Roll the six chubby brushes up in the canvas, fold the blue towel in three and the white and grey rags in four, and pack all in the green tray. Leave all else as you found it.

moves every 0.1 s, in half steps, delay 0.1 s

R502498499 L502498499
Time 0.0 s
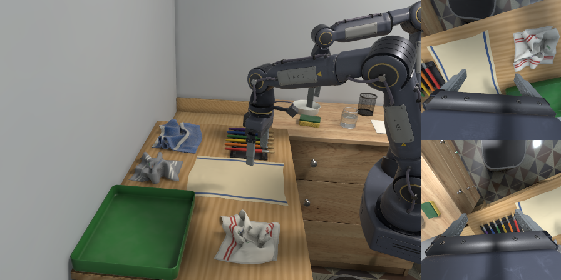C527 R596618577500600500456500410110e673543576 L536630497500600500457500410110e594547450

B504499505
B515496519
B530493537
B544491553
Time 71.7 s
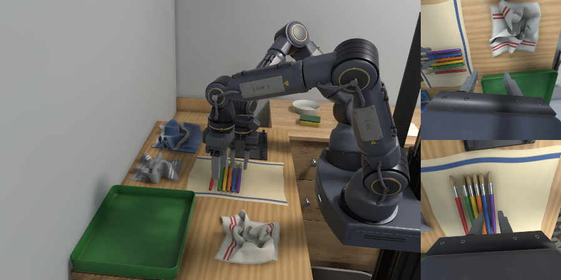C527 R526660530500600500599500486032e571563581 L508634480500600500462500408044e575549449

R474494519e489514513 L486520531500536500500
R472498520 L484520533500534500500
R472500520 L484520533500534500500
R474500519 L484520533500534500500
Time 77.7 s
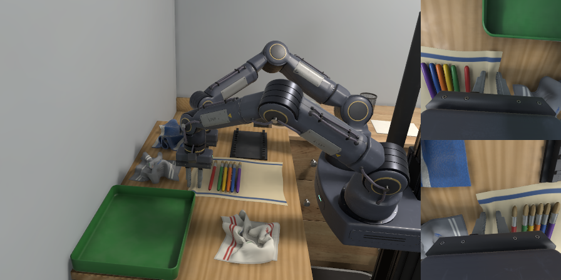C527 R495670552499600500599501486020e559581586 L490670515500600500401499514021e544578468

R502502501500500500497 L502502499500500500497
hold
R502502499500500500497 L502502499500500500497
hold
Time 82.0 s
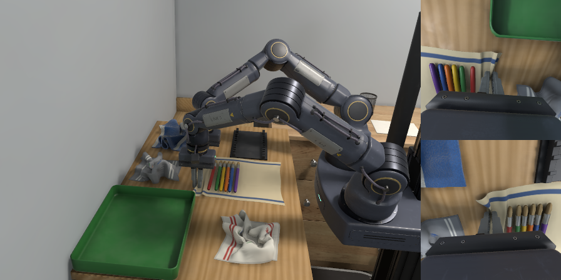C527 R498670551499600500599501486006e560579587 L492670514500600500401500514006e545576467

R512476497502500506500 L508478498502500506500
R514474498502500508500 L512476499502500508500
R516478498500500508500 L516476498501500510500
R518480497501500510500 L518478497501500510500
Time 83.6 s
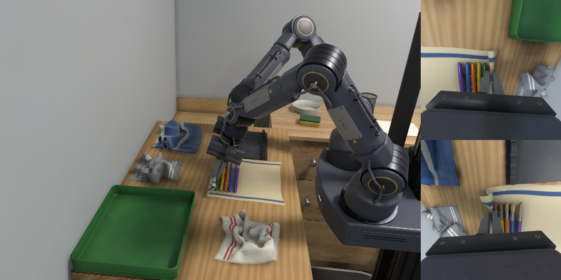C527 R513660549469595504594531487006e579558588 L507660512469595504406469513006e565555463

R526500497504500514500 L524498498501500512500
R526500497501500512500 L526500497501500512500
R526502497501500510500 L526502495501500512500
R526502497501500510500 L526504497501500512500
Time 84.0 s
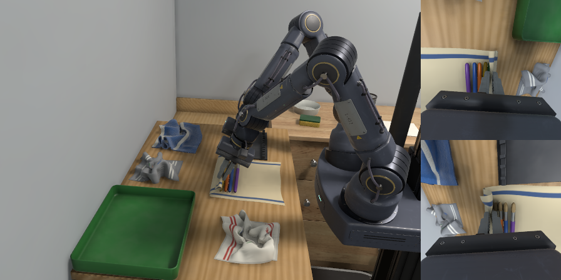C527 R518660549460591506591541487006e584553585 L513660511460591505410459513006e571550466

R526504497503500510500 L526504497501500510500
R526504497503500510500 L526504495500500508500
R526506497503500510500 L526506495501500510500
R526506497501500510500 L526506497503500510500
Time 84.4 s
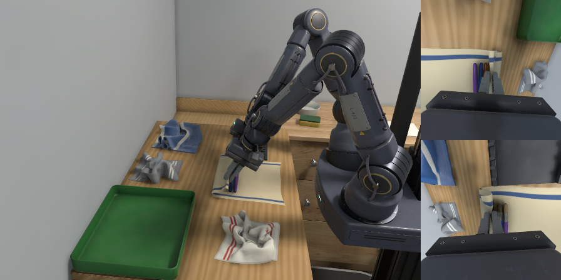C527 R523661548454589507588546488006e586551582 L517661511454589506412454513006e575548468

R524506496500500508500 L524506498502500508500
R520504497500500506500 L520504497502500506500
R514502498501500504500 L514504496499500504500
R508500500501500504500 L510502499499500504500
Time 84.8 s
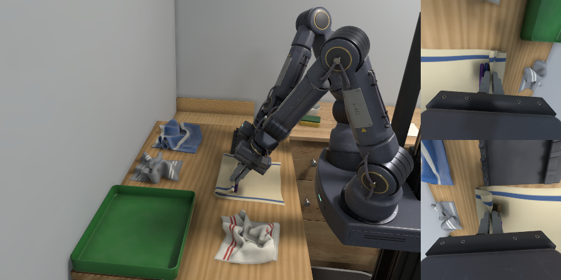C527 R528662547449585507585552488006e588550580 L522662510449585508415448512006e579546472

R504500499
hold
hold
hold
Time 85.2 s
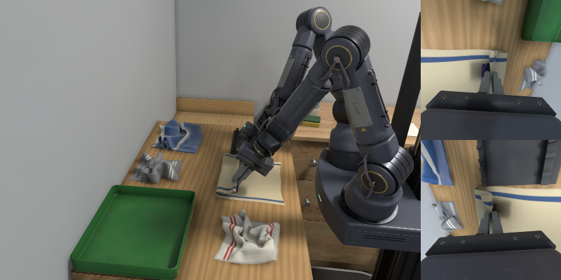C527 R528662547448585507584553488006e588550579 L523662510447585507416447512006e579546473

R504498501 L504498499
R508500500 L506498498
R512500499501500502500 L512500497501500502500
R516502498 L516502498
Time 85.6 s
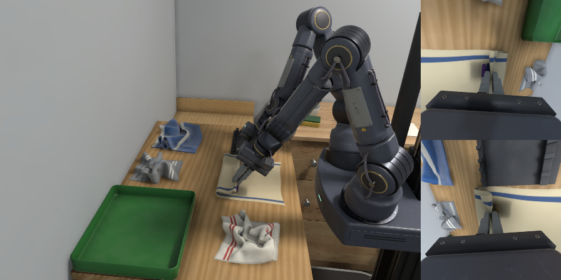C527 R529662547447585507584553488006e588549579 L523662510447585507416447512006e579546473

R520502497501500504500 L520502497501500504500
R522502498 L522502498
R524504498501500504500 L524504498501500504500
R522504498 L524506496
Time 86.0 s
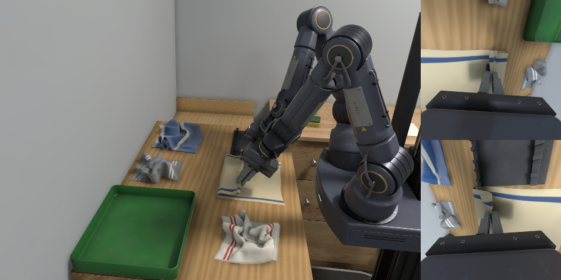C527 R532663547446584508583555489006e588549579 L527663510446584508417445512006e580546473

R522510496 L522510496
R518512497 L518512497
R516514498 L516514498
R512512499 L514514498
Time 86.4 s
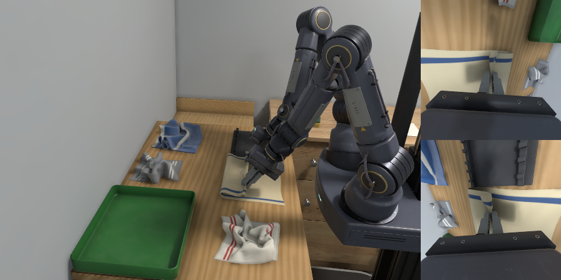C527 R536665546445583508582556489006e587550578 L531665509445583508418444511006e579546473

R510510499 L510510497
R508506500 L506506498
hold
hold
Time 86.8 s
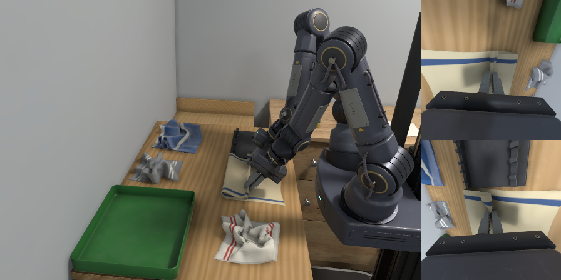C527 R538667546445583508582556489006e585551577 L532667509445583508418444512006e577547475

hold
R502498499500500500516 L502498499500500500516
L502496499
R504496499 L504494499
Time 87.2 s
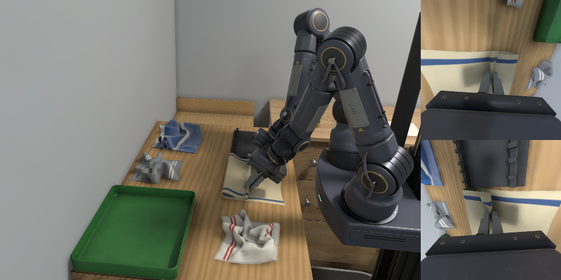C527 R538667546445583508582556489006e585551577 L532667509445583508418444511006e577547474

R504492499 L506492498
R506490498499500498500 L506492498499500498500
R506490498 L506490500
R506488500499500498500 L506488500499500498500
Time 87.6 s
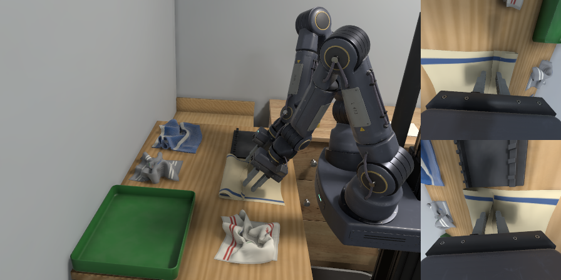C527 R539666546446584508583555489022e587549578 L533666509446584508417445512022e579546473

R506488500499500498500 L506488498499500498500
R506490498499500498500 L506490498499500498500
R506492498499500498500 L506492498499500498500
R504494499 L504494499
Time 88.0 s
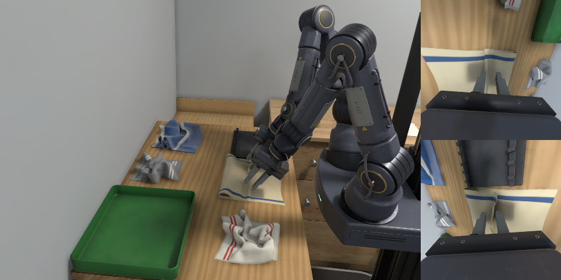C527 R540664545447585507584553488022e590548578 L534664508447584507416446512022e582545472

hold
R502498499 L502498499
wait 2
R501496498499500498540 L502496501499500498540
R501494496499500496540 L502494506499500496540
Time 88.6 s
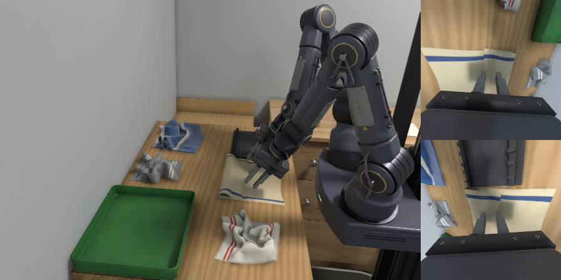C527 R540663545447585507584553489022e591548579 L534663508447585507416447512022e582544472

R500488492500500494540 L502488508500500492540
R499486490499500490540 L501484510499500490540
R492482488498500484540 L495482514498500486540
R487482489496500478540 L492484515497500480540
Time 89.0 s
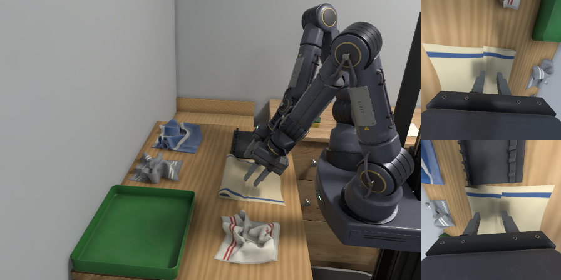C527 R540661544451587507586549488056e592547579 L534661510452587507414451512033e584544470

R482488495497500474535 L486488510497500474540
R481494499497500472500 L481494505496500470540
R479496499496500470500 L478496504496500470529
R476496502496500470500 L476496504496500470500
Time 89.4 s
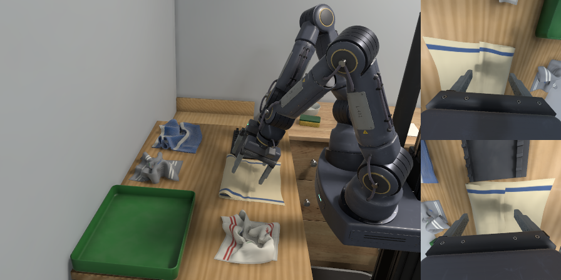C527 R536659543467594505593533487105e590549583 L531659512467594504407467513091e579546465

R476496502497500472500 L478496504497502472500
R478496502497500472500 L478496504497502472500
R482496501496500476500 L480496503497500474500
R484496502497500480500 L484496502499500480500
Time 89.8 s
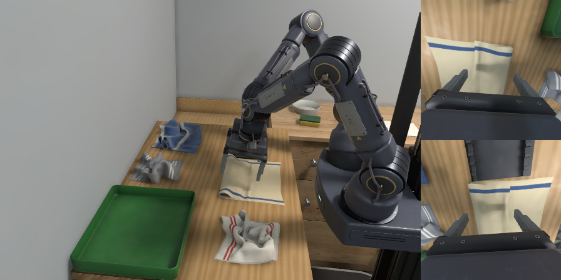C527 R531658543488599502598512486105e583555587 L526658513488599501402488514106e569551462

R490496501498500486500 L490498501498500486500
R494498502500500492500 L496498499500500492500
L498498501
L500498500
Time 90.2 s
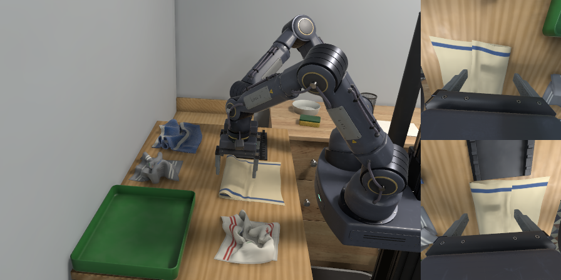C527 R528658544500600500599500486105e578559588 L523658513500600500401500514106e564555462

R502498499500500500500
hold
R502500499500500500496 L502500499500500500496
R502502499 L502502499
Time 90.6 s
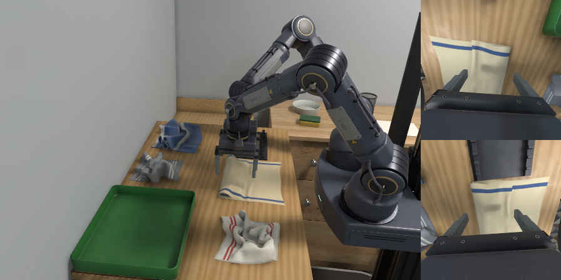C527 R528658544500600500599500486105e578559589 L523658514500600500401500514106e564555462

R502506499 L502504499
R502510499 L502510499498500501496
R502516499500500500496 L502518499498500501497
R502522499 L502522499
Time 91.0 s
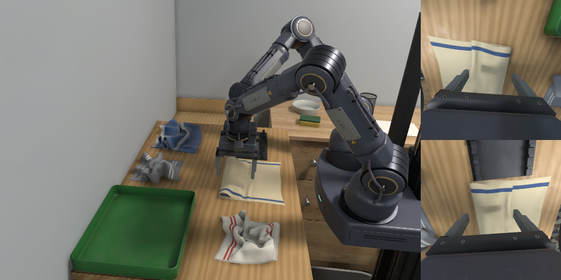C527 R528659544500600500599500486098e577559588 L523660514500600500401500514099e563556463

R502526501 L502524499
R502526501 L502526499
R502526499 L502526499
R500524500 L500524500
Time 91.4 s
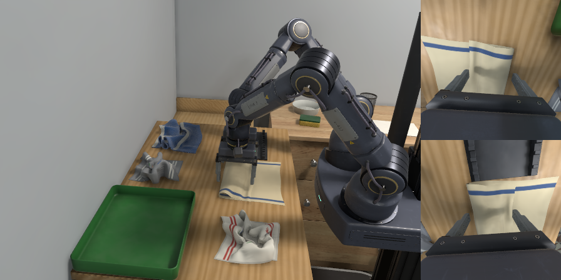C527 R528665544500600500599500486098e575561588 L523665514500600500401500514099e561558465

R500518500 L502520499
R502512499 L502514499
R502508499 L502506499
hold
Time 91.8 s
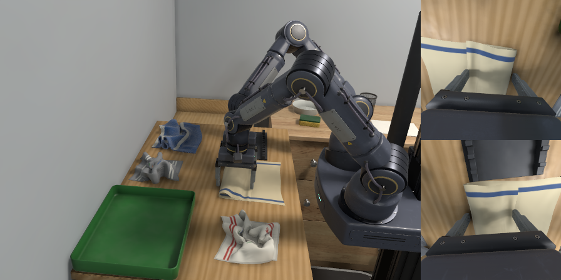C527 R528669544500600500599500486098e573563587 L523669514500600500401500514099e559559466

L502500499
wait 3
R500498500500500500496 L500498500500500500496
R498498501 L496498501
R494498500 L492498502
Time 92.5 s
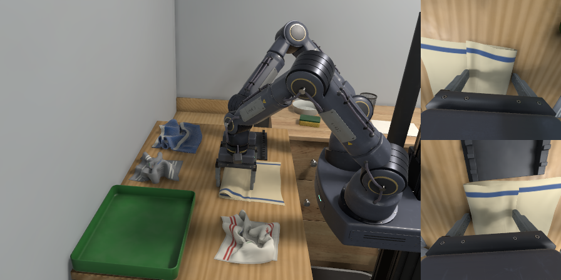C527 R528669544500600500599500486098e572563587 L523669513500600500401500514099e559560466

R492500500 L492500500
R492500502500500500496 L494500500500500500496
R496500501 L496498501
R498498501500500500496 L498498501500500500496
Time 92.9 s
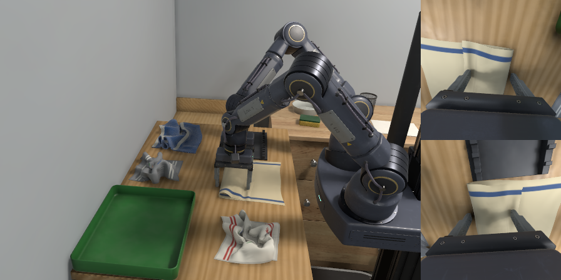C527 R526669544500600500599500486090e572564587 L521670514500600500401500514091e558560466

L500498500
R502498499500500500496 L502498499501500502496
hold
R502498499500500500496 L502498499500500500496
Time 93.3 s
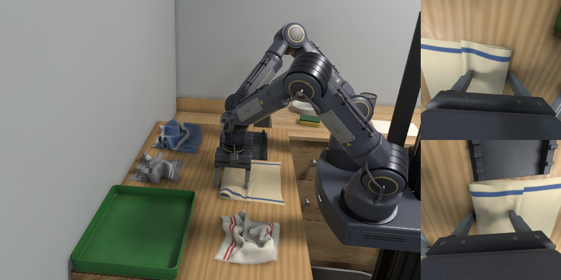C527 R525669544500600500599500486082e571564587 L521669514500600500401500514083e558561466

hold
R502500499501500502496 L502500499500500500496
hold
R502498499500500500496 L502498499500500500496
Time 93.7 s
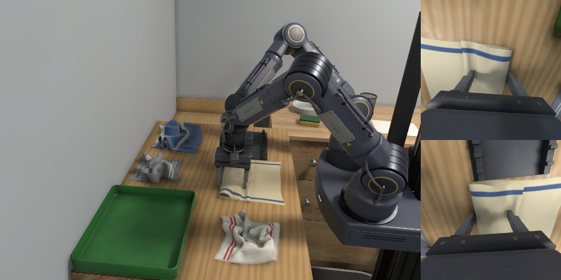C527 R525669544500600500599500486074e572564587 L521669514500600500401500514075e558561466

hold
R502498499500500500497 L502498499500500500497
hold
hold
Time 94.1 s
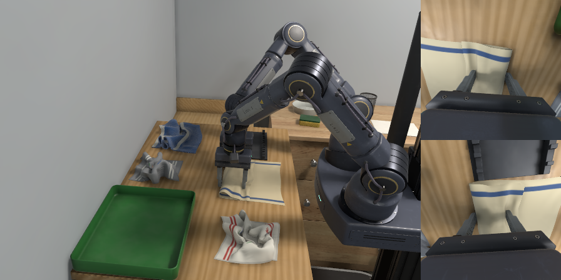C527 R525669544500600500599500486067e572564587 L521669514500600500401500514068e558561466

hold
hold
R500500500500500500496 L500500500500500500496
R498500501 L496500501
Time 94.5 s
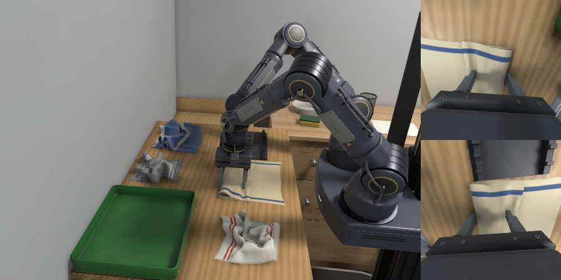C527 R525669544500600500599500486063e572564587 L521669514500600500401500514064e558561466

R494500502500500500496 L494500500500500500496
R492498502 L492498500
R492498502500500500496 L492498502500500500496
R496498499 L494498502
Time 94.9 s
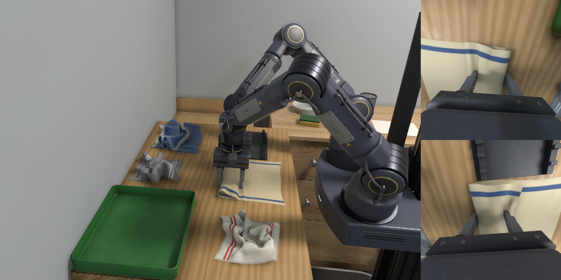C527 R524669544500600500599500486055e571565587 L519669514500600500401500514056e557561466

R498498499500500500496 L500498500501500502496
L502498499
R502498499500500500496 L502498499500500500496
hold
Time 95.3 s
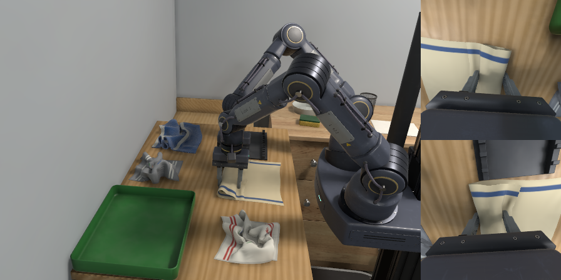C527 R523669544500600500599500486051e571565587 L519669514500600500401500514051e557561466

R502500499500500500496 L500500500500500500496
R502498499500500500492 L502500499500500500492
R499500502501500502492 L498500499501500502492
R500498500501500502492 L500498500501500502492
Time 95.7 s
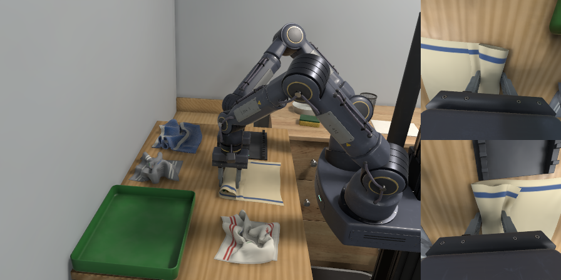C527 R523669544500600500599500486040e570565587 L518669514500600500401500515040e557562466

R498498501 L498498501
R498498501 L498498501
R496500501
L498500501
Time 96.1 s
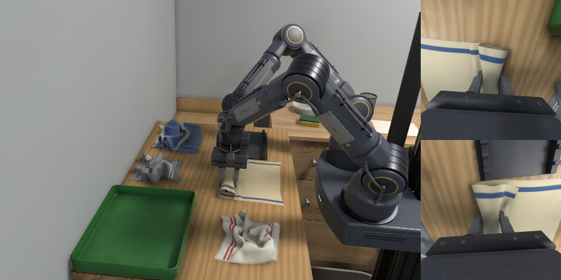C527 R522669545500600500599500486035e570565587 L517669514499600500401499515035e556562467

hold
L500498500
hold
hold
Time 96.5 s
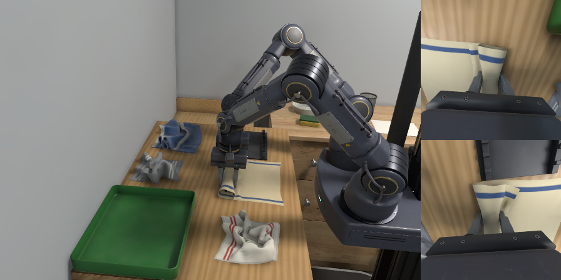C527 R522669545500600500599500486035e570565587 L517669514500600500401500514035e556562467

hold
hold
R500498500500500500497 L502498499500500500497
hold
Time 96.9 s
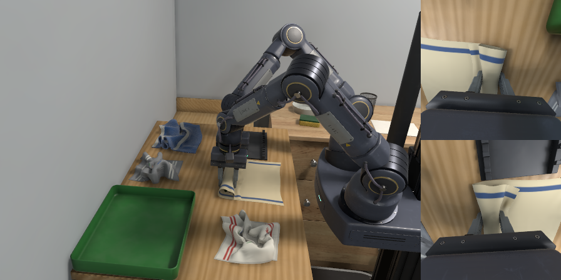C527 R522669545500600500599500486035e570565587 L517669514500600500401500514035e556562467

hold
R502498499500500500497 L500500500
hold
R502498499500500500497
